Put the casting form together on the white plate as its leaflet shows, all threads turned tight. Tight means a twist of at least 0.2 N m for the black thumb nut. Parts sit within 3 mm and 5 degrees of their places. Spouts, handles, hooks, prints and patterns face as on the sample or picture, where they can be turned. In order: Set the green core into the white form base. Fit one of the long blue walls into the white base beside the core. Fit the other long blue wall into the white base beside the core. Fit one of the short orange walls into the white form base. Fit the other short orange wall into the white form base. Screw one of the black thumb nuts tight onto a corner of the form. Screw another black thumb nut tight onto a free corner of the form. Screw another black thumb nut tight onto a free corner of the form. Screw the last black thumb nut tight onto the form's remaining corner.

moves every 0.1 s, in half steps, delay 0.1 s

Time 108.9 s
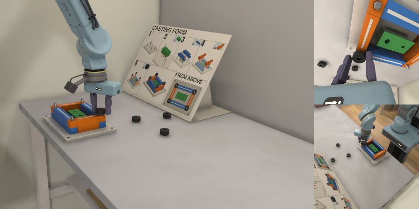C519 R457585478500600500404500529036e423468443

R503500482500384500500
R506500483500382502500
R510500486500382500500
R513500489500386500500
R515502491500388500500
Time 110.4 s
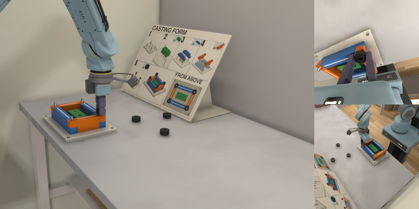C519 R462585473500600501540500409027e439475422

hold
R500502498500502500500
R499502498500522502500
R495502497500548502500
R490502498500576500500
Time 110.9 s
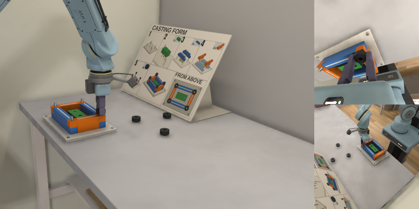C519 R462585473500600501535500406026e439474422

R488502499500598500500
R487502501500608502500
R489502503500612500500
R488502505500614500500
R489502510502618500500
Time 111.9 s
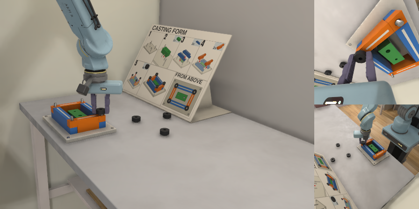C519 R458585477500600500400500509026e425468441

R507500512502618499500
R510500511502618499500
R513500507502620499500
R513500505500620498500
R514500502500616498500
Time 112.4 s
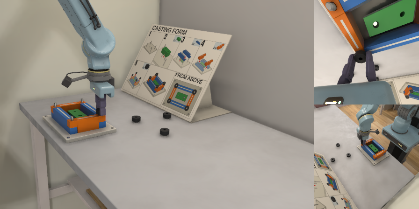C519 R460585480499600500465500594026e420469451

R515500500500618498500
R514500495500618498500
R512500493500616498500
R511500490500614498500
R509500488500618498500
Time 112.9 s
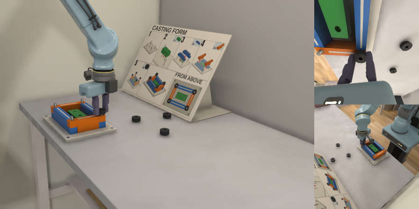C519 R463585479499600500569500572026e415471461

R505500487500618498500
R502500486500618498500
R500500485500622498500
R495500486500622498500
R493502488500624500500
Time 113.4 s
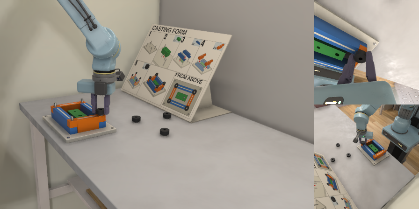C519 R464586475499600500596501472026e409475470

R492502492500612500500
R491502496500590500500
R492502498500558500500
R494502499
hold
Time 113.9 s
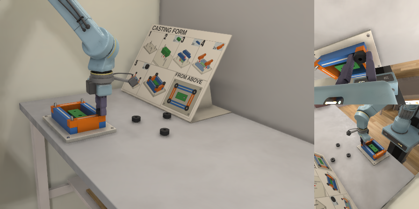C519 R463586473500600500544500410028e403479479

hold
R498502500500504500510
hold
hold
hold
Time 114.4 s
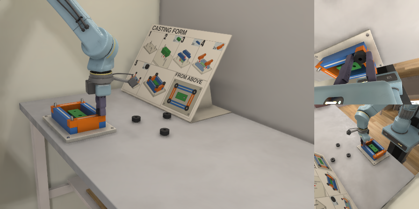C519 R463586473501600501541500409037e402479480

R498500500
R500498498
R501492494
R503484495
R502472499500498500500
R501456502500494500500
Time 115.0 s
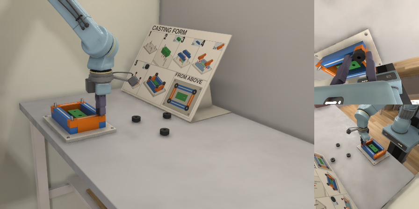C519 R463584472500600501540500408037e402478479

R503448505500484500508
R506458508500464500500
R512474516498440501500
R517494521498420501500
R521508524500404500500
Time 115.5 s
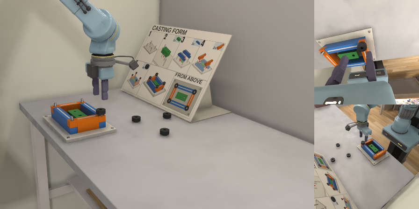C519 R464573474500600500564500423045e399472473

R520514526500398500500
R520516526500400500500
R522516528500398500500
R520514526498398500500
R520514526498398500500
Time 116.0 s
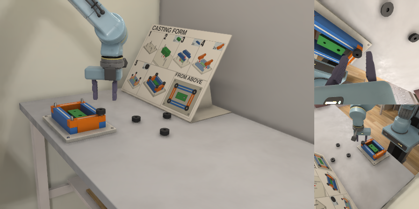C519 R470576482500600500600500507045e409473467

R520516526500396500500
R520516526500400500500
R520514526500398500500
R522514526500396500500
R520514526500398500500
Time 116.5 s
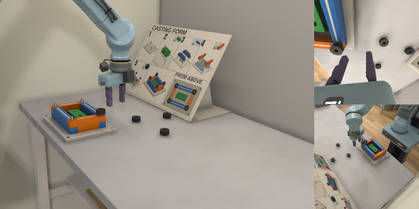C519 R475580489500600500550500587045e420475463

R520516528500398500500
R520516526500400500500
R521518524500400500500
R517518523500408500500
R513524520500426500500
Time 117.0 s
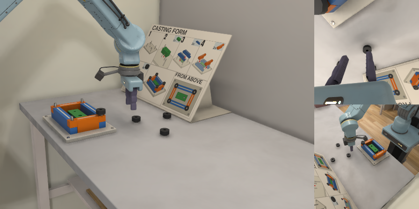C519 R481585496500600500457500590045e430481460

R511528515500448498500
R506526508500470498500
R501518502
R500510498500498500500
hold
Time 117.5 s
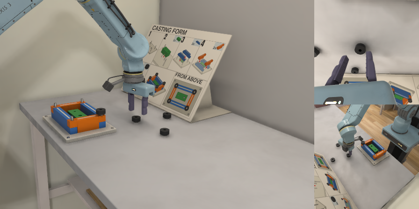C519 R483591499500600500423500564045e436486459

R500500500
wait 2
R500508500500502500500
R500518500500504502500
R500526500500504502500
R502528499
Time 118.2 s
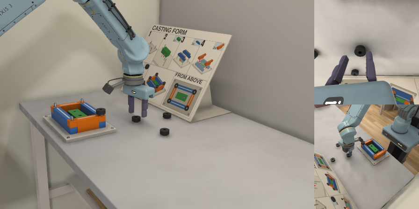C519 R483593499500600500424500565045e437488460

R502520499
R502512499
hold
hold
R500500500500502500460
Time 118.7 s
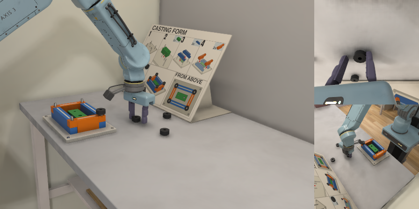C519 R484598499499600500425499566045e439490461

R500500500500502500460
R500500500500500500460
R500500500500500500468
hold
hold
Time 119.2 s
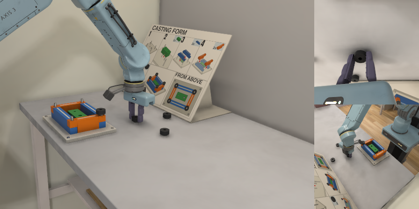C519 R484598499499600500425499566027e439490461

hold
hold
R498490501500494500500
R494478500500486500500
R485470500500468500500
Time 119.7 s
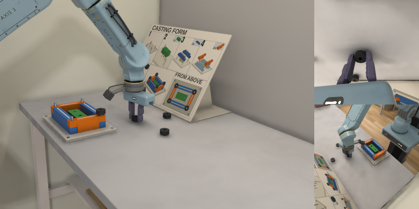C519 R483596499499600500423499564027e438489460

R477468502500446500500
R468474504500424500500
R459478506500408500500
R457482506500402500500
R455482505500398500500
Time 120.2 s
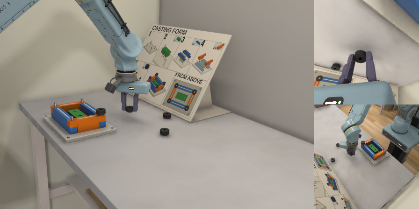C519 R476590500500600500401500513027e436483455

R457482506500400500500
R457482506500400500500
R455482505500398502500
R455482505500398502500
R457480506500398500500
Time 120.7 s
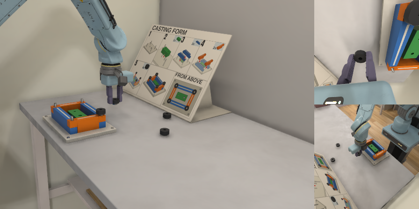C519 R464585501500600500433500426027e435479448

R457482506502400500500
R455482505501398502500
R458482504500400502500
R455482505500398500500
R457486506500404500500
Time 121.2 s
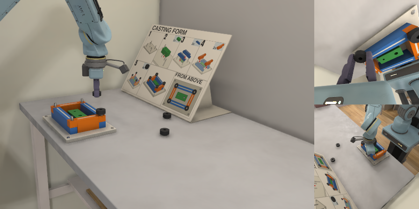C519 R452579502500600500524500403027e435476442

R466492504500418502500
R472500503500434502500
R483506502500460500500
R491508502500480500500
R498506501
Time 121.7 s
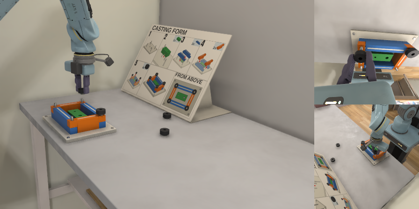C519 R444578503500600500580500440027e436476440

R500504500
R500500500500500500500
hold
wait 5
R500502498
R500506498
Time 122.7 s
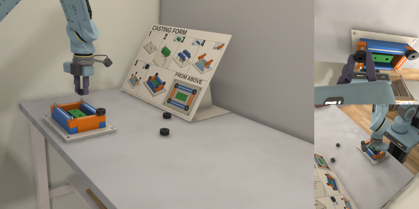C519 R443579504499600500582501443027e436476440

R500510500
R500512500500498500500
R500512500
R500514500
R500514500
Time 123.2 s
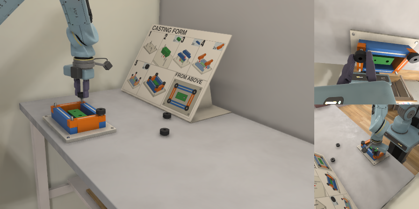C519 R443581503500600500582501443027e437478441

R500512500
R500508500
R500506500
hold
hold
R499502498500526500500
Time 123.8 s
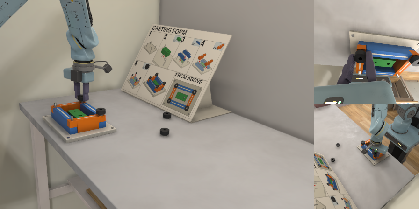C519 R443584503499600500582501443027e438479442

R497504495500554500500
R493504494500578500500
R491504494500598500500
R489502495500606500500
R488502497500608500500
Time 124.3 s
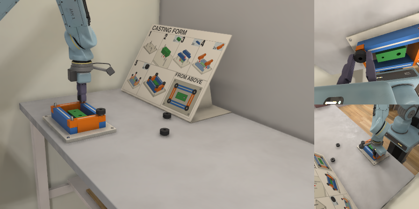C519 R442584502499600501540501408027e433475444

R487502501498610500500
R489502503498612500500
R488502505500614500500
R490502508500614500500
R493502511500612500500
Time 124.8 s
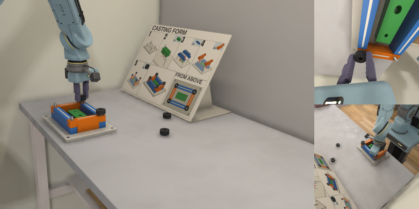C519 R438584502500600501440500420027e423471451

R495502513500616500500
R498502514500616500500
R500502515500618500500
R505502514500616500500
R507502512500618502500
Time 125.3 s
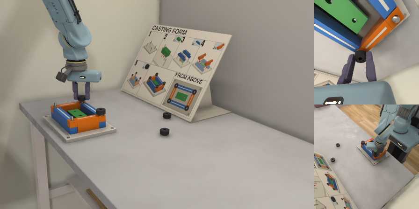C519 R437584506500600500401500516027e414470459

R510502511500618500500
R512502509500618500500
R513502507502618500500
R515502504502618500500
R515502500502616500500
